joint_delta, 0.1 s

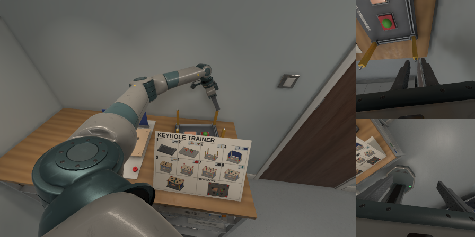R joints 130 47 -99 116 -57 97 -112, 466 -233 502, 0 0 -100, 0 -100 0, 128. L joints 72 50 -68 66 -90 69 148, 780 425 198, 33 -31 -89, 68 73 0, 32. Torso joints 840. Base. Head 47 41. Camera 112 63 723, 51 56 -66, 74 -68 0

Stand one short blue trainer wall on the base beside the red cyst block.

L557448451442456603521500 B500500500
